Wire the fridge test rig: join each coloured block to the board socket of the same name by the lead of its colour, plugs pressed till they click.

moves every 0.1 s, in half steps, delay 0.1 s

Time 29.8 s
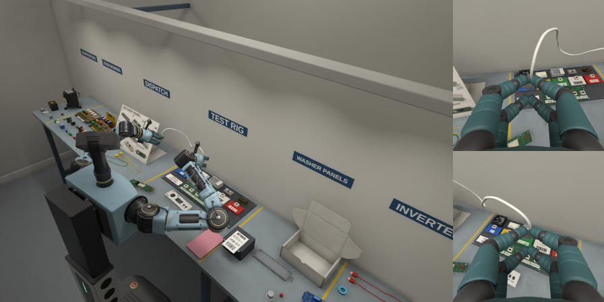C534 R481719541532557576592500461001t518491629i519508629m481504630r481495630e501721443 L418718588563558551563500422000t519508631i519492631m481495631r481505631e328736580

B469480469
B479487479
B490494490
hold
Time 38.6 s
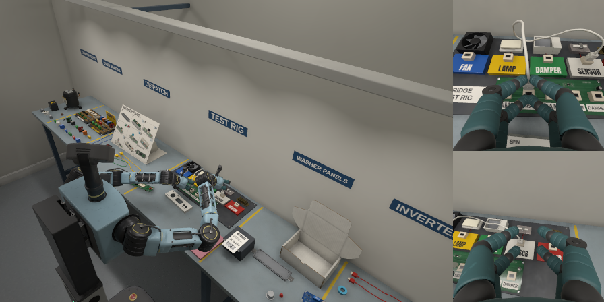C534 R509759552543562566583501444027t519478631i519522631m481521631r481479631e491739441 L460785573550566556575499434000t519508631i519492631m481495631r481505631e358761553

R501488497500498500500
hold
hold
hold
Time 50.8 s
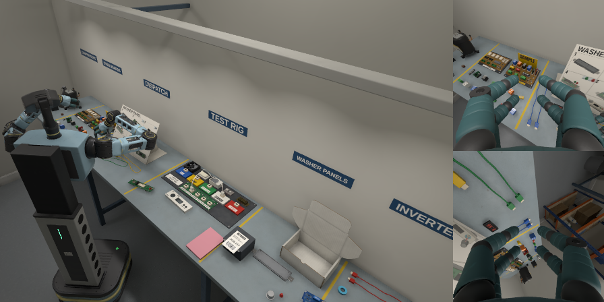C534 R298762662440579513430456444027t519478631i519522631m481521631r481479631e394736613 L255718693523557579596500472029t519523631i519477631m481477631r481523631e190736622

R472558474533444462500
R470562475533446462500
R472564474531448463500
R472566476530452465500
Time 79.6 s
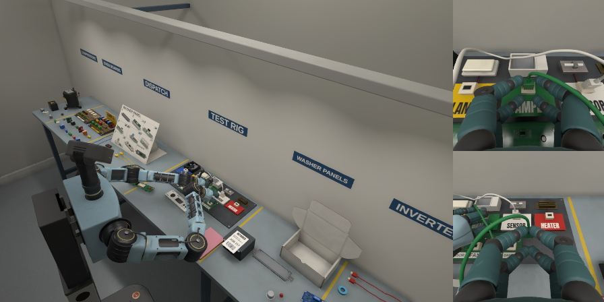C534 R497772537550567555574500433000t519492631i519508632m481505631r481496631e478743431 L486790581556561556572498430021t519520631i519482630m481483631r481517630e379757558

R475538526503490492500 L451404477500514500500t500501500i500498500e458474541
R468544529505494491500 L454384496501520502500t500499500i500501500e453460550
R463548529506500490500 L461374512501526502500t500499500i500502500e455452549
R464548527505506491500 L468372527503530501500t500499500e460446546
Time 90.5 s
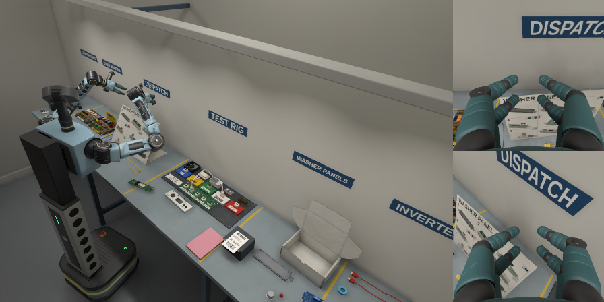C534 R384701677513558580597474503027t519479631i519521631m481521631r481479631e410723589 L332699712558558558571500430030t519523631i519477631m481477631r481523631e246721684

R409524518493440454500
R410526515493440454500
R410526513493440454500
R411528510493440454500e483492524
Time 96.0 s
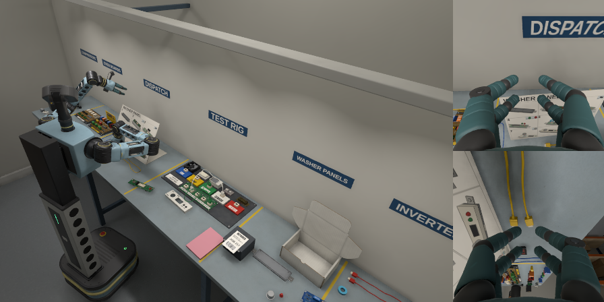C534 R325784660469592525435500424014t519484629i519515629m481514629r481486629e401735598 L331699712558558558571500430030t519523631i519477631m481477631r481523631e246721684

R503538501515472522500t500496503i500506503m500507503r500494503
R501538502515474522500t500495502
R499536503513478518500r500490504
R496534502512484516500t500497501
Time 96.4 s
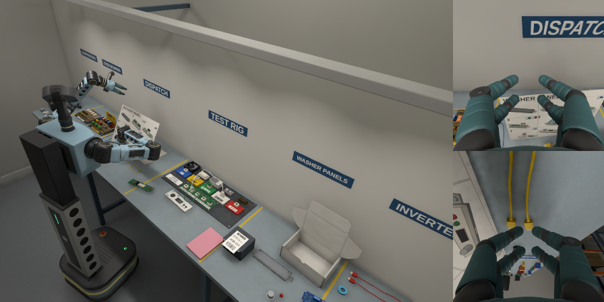C534 R325790660456586527447499415016t519483631i519515630m481515630r481485630e404740593 L332699712558558558571500430030t519523631i519477631m481477631r481523631e246721684

R491532504512490514500
R487532504509494513500
R487528504508498512500
R488522503
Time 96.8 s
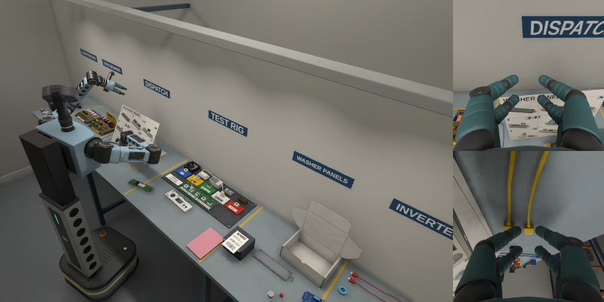C534 R323795661448581528452500412021t519482631i519518631m481518631r481482631e404745590 L331699712558558558571500430030t519523631i519477631m481477631r481523631e246721684

R492514502503500505500
hold
hold
Rt500506500i500495500m500495500r500505500
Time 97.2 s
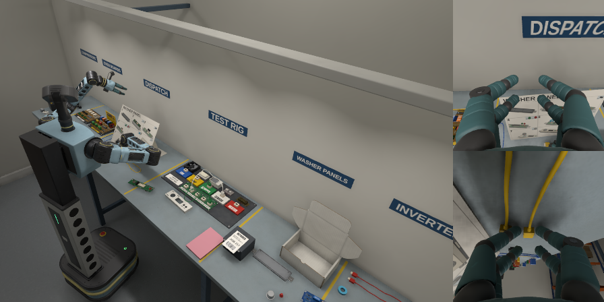C534 R322797662446579529452500412020t519482631i519518631m481518631r481482631e403747589 L331699712558558558571500430030t519523631i519477631m481477631r481523631e246721684

hold
Ri500495500m500495500
Rt500506500i500495500m500495500r500505500
Rt500506500i500495500m500495500r500505500
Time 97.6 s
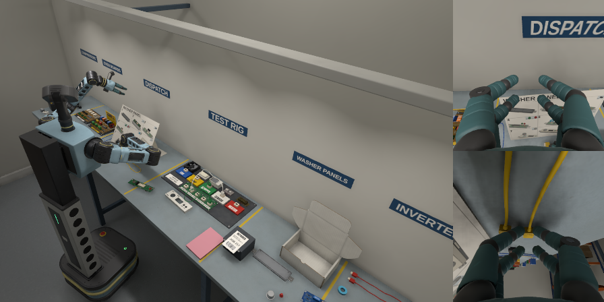C534 R322797662446579529452500412010t519487631i519514631m481514631r481486631e403747589 L331699712558558558571500430030t519523631i519477631m481477631r481523631e246721684

Rt500506500i500495500m500495500
Rt500506500i500494500m500495500r500505500
Ri500494500m500495500r500505500
Rt500501499i500499499m500495500r500505500
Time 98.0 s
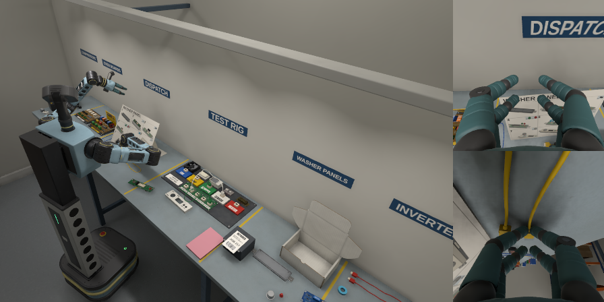C534 R322797662446579529452500412000t519493632i519510632m481508631r481491631e403747589 L331699712558558558571500430030t519523631i519477631m481477631r481523631e246721684

Rm500495500r500505500
Rm500494500r500505500
Rm500493499r500506499
Rt500506497i500491496m500490495r500509495
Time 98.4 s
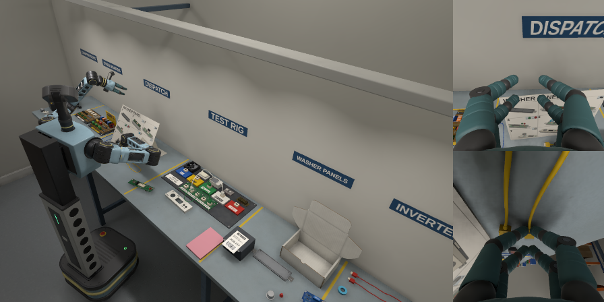C534 R322797662446579529452500412001t519493631i519510631m481506633r481493632e403747589 L331699712558558558571500430030t519523631i519477631m481477631r481523631e246721684

Rt500514494i500479490m500479487r500521488
Rt500516492i500476488m500476485r500524485
hold
Rt500515492
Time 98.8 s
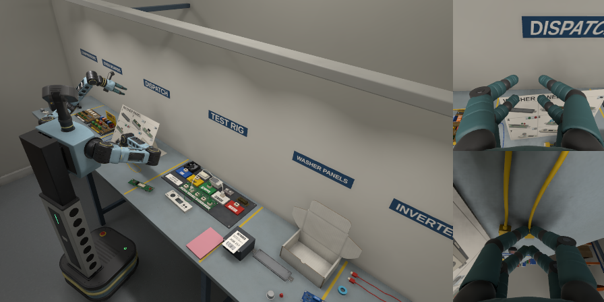C534 R322797662446579529452500412000t519494631i519510632m481505632r481494632e403747589 L331699712558558558571500430030t519523631i519477631m481477631r481523631e246721684

Ri500476487
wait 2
R499476498
R497448499503500501500e510476506
R496410500504500505500e515462508
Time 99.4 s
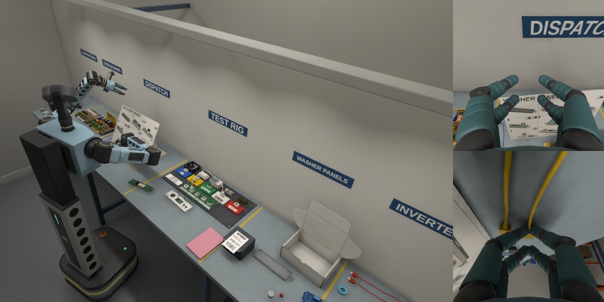C534 R322796662446579529452500412000t519494631i519510632m481505632r481495632e403747589 L331699712558558558571500430030t519523631i519477631m481477631r481523631e246721684

R493380499505502506500
R489360501505502511500
R487352500506502513500t500518490i500473484m500474483r500526483 L500500496500502500500
R485350501507502514500t500520489i500469481m500471480r500529480 L492512488500508500500
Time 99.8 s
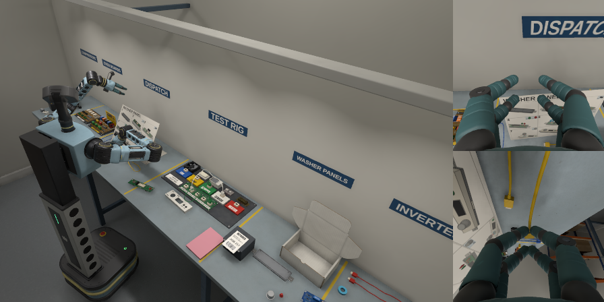C534 R321778663443576532451500413000t519494631i519510632m481505632r481495632e406741590 L331699712558558558571500430030t519523631i519477631m481477631r481523631e246721684

R483350502510502515500t500522487i500466478m500468477r500532477 L486528480500516500500
R481350503511502517500t500524485i500463475m500465473r500535474 L474550470501528502500
R479350502511502517500t500525484i500462473m500464471r500536472e503456512 L465566461501538502500
R479350502511502519500e497452517 L458578456501546502500
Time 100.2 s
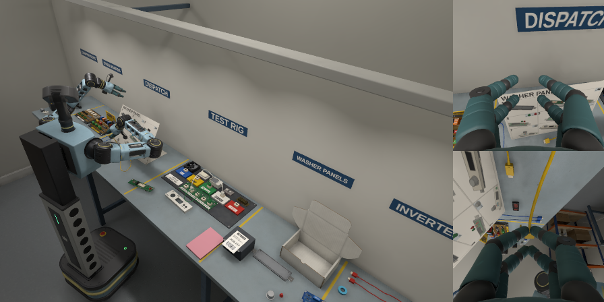C534 R319755663438570536450501414000t519494631i519510632m481504632r481495631e407734592 L330703710563558553565500424030t519523631i519477631m481477631r481523631e242724683

R479350502511504519500i500462472e495448518 L454584451499548503500
R481350503511504519500 L453586450499550503500
R481350503511504519500 L453586450499552503500
R483350502511502517500 L453586450499552503500
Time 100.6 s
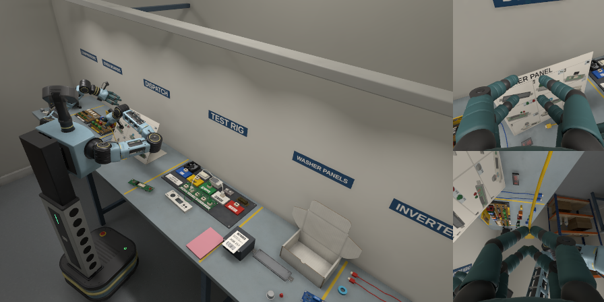C534 R315733664433562541448501415000t519494631i519510632m481504631r481495631e407727594 L323716702573558536544501410030t519523631i519477631m481477631r481523631e227733679

R483348502510502515500 L452586452499552503500
R485348501510502515500e480438523 L452586452499552503500
R487348500507502514500 L452584452499552503500
R490348498505502511500 L454584451499552503500
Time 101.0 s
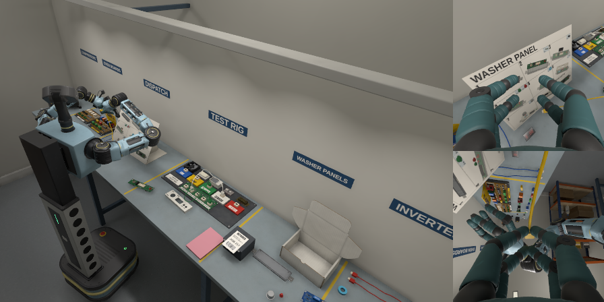C534 R313710665429554545447501415000t519494631i519510632m481504631r481495631e404719598 L316729695579559515518501402030t519523631i519477631m481477631r481523631e212737670

R494348496504502509500 L456584450499552503500e439488448
R496350497 L456586450499552503500e453494454
R498354496 L457586450499552503500
R500364496 L459586449499550503500
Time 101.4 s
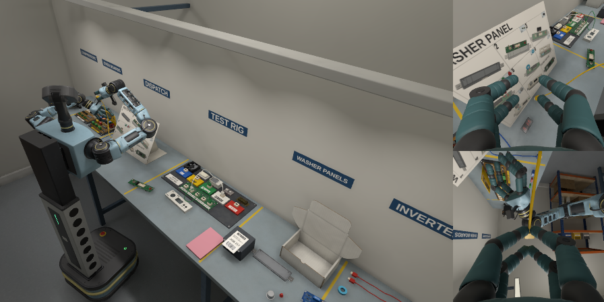C534 R312687665427551547446500416000t519494631i519510632m481504631r481495631e400707601 L309742688580560493491501400030t519523631i519477631m481477631r481523631e201736661

R500376496 L461588448501550502500
R499388494 L466588448501548502500
R500396496e454432502 L470588448501548502500
R500396496e452430497 L479586448499542503500
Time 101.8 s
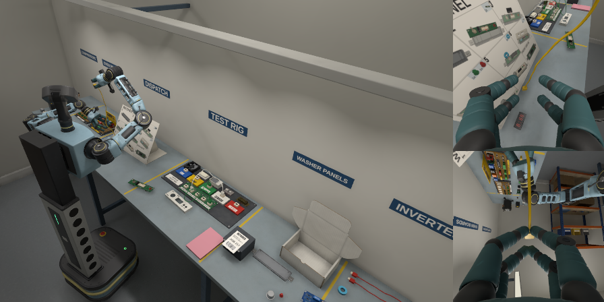C534 R311668665427550546446500416000t519494631i519510632m481504631r481495631e393696604 L303756680575561474466501406030t519523631i519477631m481477631r481523631e199740656

R500396496 L488580448499538503500
R500406496 L499566456499528503500
R500424496 L506548466501518502500
R502452495 L507528479501510502500
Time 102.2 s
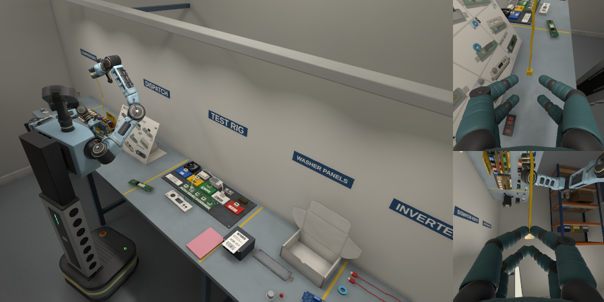C534 R311653665427550546446500416000t519494631i519510632m481504631r481495631e385685603 L301768673568561459449500414030t519523631i519477631m481477631r481523631e200746655

R502474495 L505514487
hold
hold
hold
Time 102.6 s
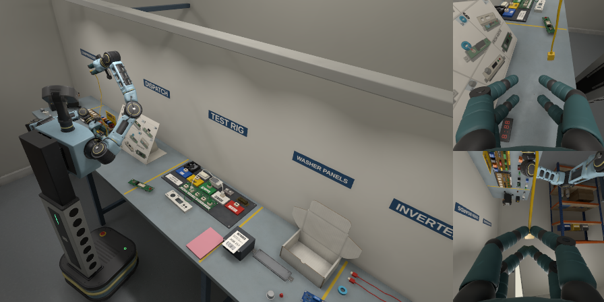C534 R311648665427550547446500416000t519494631i519510632m481504631r481495631e381681603 L302771671566562458446500416030t519523631i519477631m481477631r481523631e201747655

hold
hold
hold
L501500497
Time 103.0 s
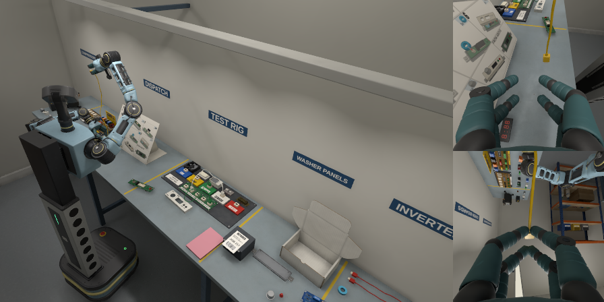C534 R311648665427550547446500416000t519494631i519510632m481504631r481495631e381681603 L302771671566562458446500416030t519523631i519477631m481477631r481523631e201747655

hold
R502500495
L501500497
hold
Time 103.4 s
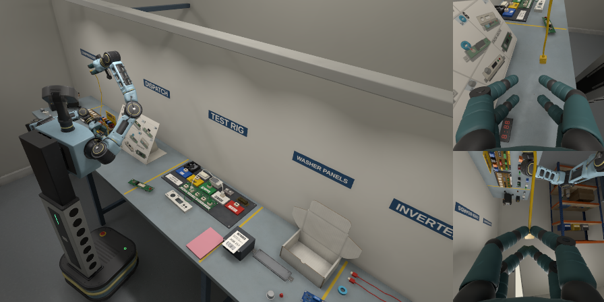C534 R311648665427550547446500416000t519494631i519510632m481504631r481495631e381681603 L302771671566562458446500416030t519523631i519477631m481477631r481523631e201747655

hold
hold
hold
hold
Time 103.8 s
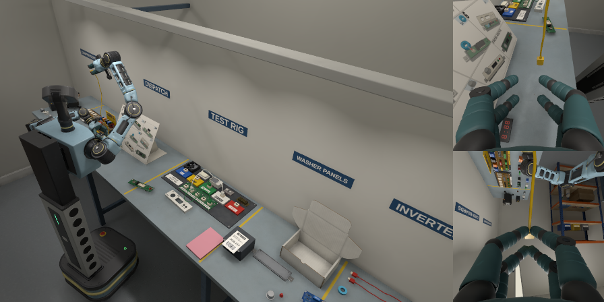C534 R311648665427550547446500416000t519494631i519510632m481504631r481495631e381681603 L302771671566562458446500416030t519523631i519477631m481477631r481523631e201747655

hold
hold
hold
hold
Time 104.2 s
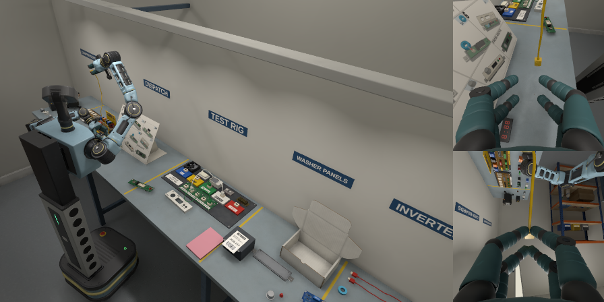C534 R311648665427550547446500416000t519494631i519510632m481504631r481495631e381681603 L302771671566562458446500416030t519523631i519477631m481477631r481523631e201747655

hold
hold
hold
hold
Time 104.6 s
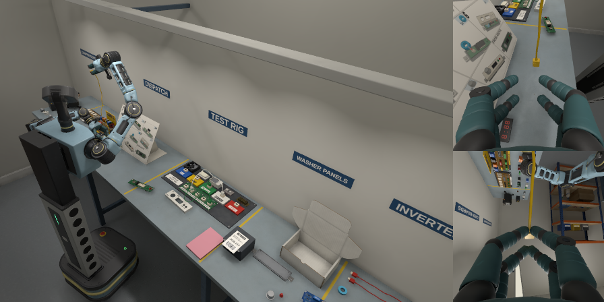C534 R311648665427550547446500416000t519494631i519510632m481504631r481495631e381681603 L302771671566562458446500416030t519523631i519477631m481477631r481523631e201747655

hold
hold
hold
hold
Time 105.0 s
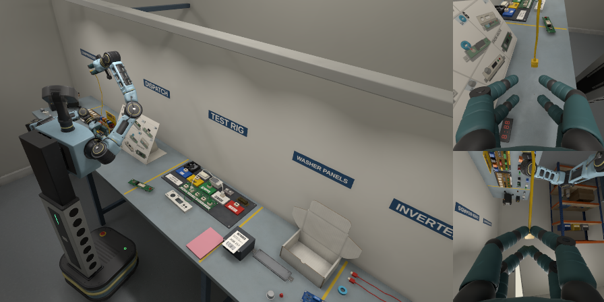C534 R311648665427550547446500416000t519494631i519510632m481504631r481495631e381681603 L302771671566562458446500416030t519523631i519477631m481477631r481523631e201747655

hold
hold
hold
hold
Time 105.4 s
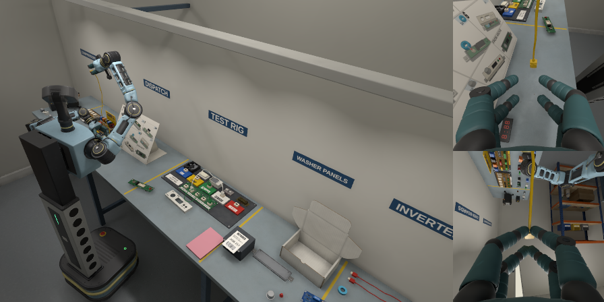C534 R311648665427550547446500416000t519494631i519510632m481504631r481495631e381681603 L302771671566562458446500416030t519523631i519477631m481477631r481523631e201747655

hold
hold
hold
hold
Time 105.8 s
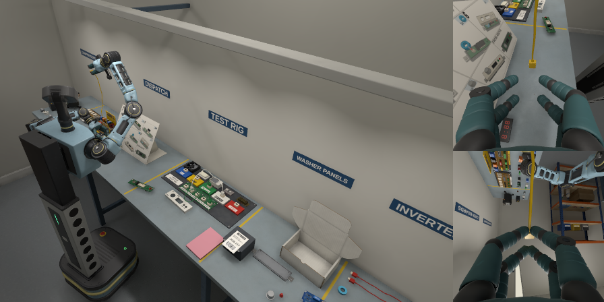C534 R311648665427550547446500416000t519494631i519510632m481504631r481495631e381681603 L302771671566562458446500416030t519523631i519477631m481477631r481523631e201747655

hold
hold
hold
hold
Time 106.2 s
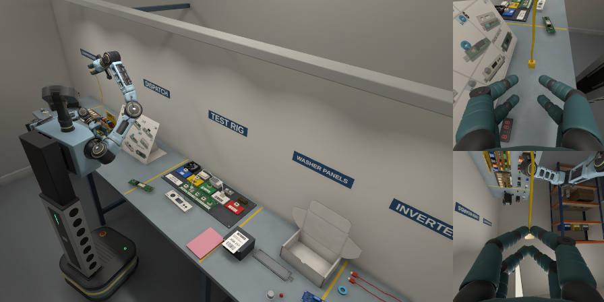C534 R311648665427550547446500416000t519494631i519510632m481504631r481495631e381681603 L302771671566562458446500416030t519523631i519477631m481477631r481523631e201747655

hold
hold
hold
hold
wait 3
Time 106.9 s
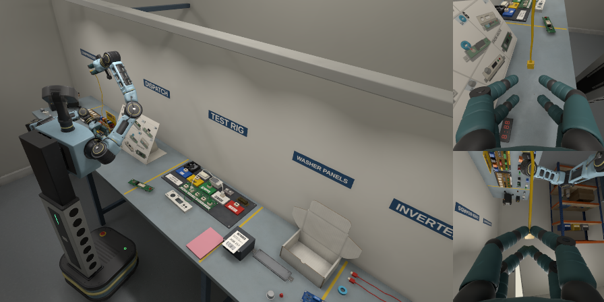C534 R311648665427550547446500416000t519494631i519510632m481504631r481495631e381681603 L302771671566562458446500416030t519523631i519477631m481477631r481523631e201747655

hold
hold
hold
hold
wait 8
